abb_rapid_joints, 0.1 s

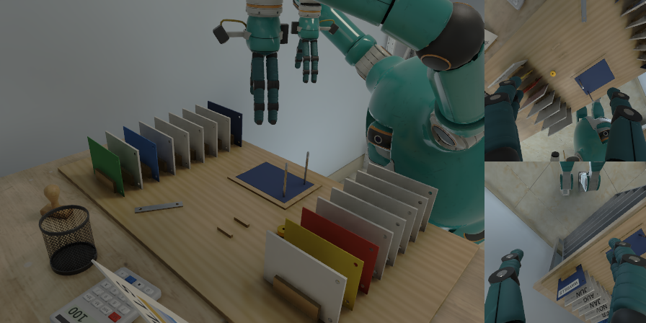R joints 151 71 -78 116 132 -99 -8, 350 -120 223, 0 0 -100, 0 100 0, 126, tips 0 -75 146, 12 74 147, -12 74 147. L joints 162 69 -113 66 -55 107 -64, 537 294 280, 0 0 -100, 0 -100 0, 126, tips 0 75 145, 12 -74 147, -12 -74 147. Torso joints 375. Base. Camera 638 947 512, -9 -87 -48, -100 10 2
T_ROB_R: MoveAbsJ [151.4,70.6,-77.8,115.8,131.7,-99.1,-7.9], vmax, fine, tool0;
T_ROB_R: g_MoveTo 126.1;
T_ROB_R: Set_thumb [0.0,-74.9,145.6];
T_ROB_R: Set_index [11.5,73.6,146.7];
T_ROB_R: Set_middle [-11.5,73.6,146.7];
T_ROB_L: MoveAbsJ [161.6,68.8,-113.2,66.5,-55.2,106.9,-63.7], vmax, fine, tool0;
T_ROB_L: g_MoveTo 126.1;
T_ROB_L: Set_thumb [0.0,75.1,145.4];
T_ROB_L: Set_index [11.5,-74.1,146.5];
T_ROB_L: Set_middle [-11.5,-74.1,146.5];
Set_torso [374.8];
Set_base [0.0,0.0,0.0];

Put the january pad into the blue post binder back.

T_ROB_R: MoveAbsJ [151.3,70.6,-77.9,115.7,131.7,-99.1,-8.0], vmax, fine, tool0;
T_ROB_L: MoveAbsJ [161.5,68.6,-113.2,66.3,-55.1,106.9,-63.8], vmax, fine, tool0;
Set_base [18.6,-10.2,4.0];
